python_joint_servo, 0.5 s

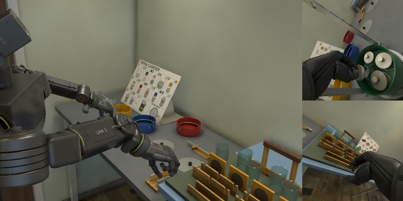R joints 120 49 -120 120 54 -52 76, 545 -140 281, 20 4 -98, 96 21 21, 19, tips 13 24 105, 20 55 106, 6 55 106, -8 33 56, -18 33 50. L joints 101 128 -123 113 47 -28 10, 277 599 89, 6 32 -95, -99 -12 -10, 7, tips 12 -29 105, 20 -48 106, 5 -50 106, -9 -34 51, -18 -34 46. Torso joints 745. Base. Camera 503 -918 820, 0 93 -38, 100 1 2
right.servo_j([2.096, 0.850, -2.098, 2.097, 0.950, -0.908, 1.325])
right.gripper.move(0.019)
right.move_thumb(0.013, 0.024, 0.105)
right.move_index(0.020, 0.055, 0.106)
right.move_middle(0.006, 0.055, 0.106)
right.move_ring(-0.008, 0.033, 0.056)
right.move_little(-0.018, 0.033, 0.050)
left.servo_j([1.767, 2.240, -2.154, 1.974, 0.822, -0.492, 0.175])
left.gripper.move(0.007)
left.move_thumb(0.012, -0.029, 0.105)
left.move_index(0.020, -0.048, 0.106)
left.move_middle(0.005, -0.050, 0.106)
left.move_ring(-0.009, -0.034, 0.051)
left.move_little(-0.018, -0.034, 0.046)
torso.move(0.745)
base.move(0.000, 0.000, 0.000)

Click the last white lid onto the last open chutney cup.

right.servo_j([2.097, 0.851, -2.098, 2.098, 0.951, -0.909, 1.325])
right.gripper.move(0.018)
left.servo_j([1.770, 2.211, -2.152, 1.946, 0.833, -0.489, 0.178])
left.gripper.move(0.000)
left.move_thumb(0.014, -0.035, 0.103)
left.move_index(0.020, -0.045, 0.104)
left.move_middle(0.005, -0.048, 0.105)
